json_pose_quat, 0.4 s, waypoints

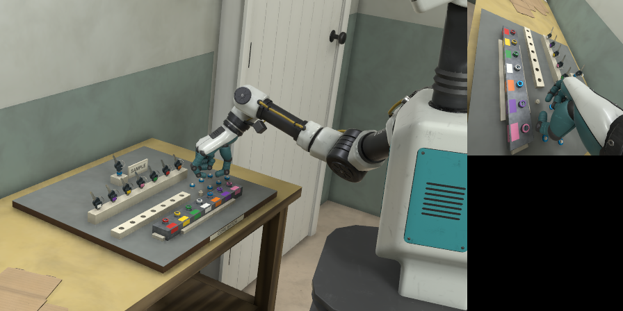R 516 -494 65, 0 1 -100, 80 59 0, 11, tips 18 28 106, 17 66 108, 6 43 74, -10 40 66, -21 39 59. Base. Camera 79 1024 773, 23 -90 -38, -96 -28 9
{"arm": {"position": [0.516, -0.494, 0.065], "rotation": [0.002, -0.451, -0.893, -0.002], "gripper": 0.011, "thumb": [0.018, 0.028, 0.106], "index": [0.017, 0.066, 0.108], "middle": [0.006, 0.043, 0.074], "ring": [-0.010, 0.040, 0.066], "little": [-0.021, 0.039, 0.059]}, "base": [0.000, 0.000, 0.000]}

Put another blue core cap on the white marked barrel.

{"arm": {"position": [0.523, -0.517, 0.043], "rotation": [0.001, -0.454, -0.891, 0.001], "thumb": [0.017, 0.028, 0.107], "index": [0.018, 0.065, 0.108], "little": [-0.021, 0.040, 0.059]}}
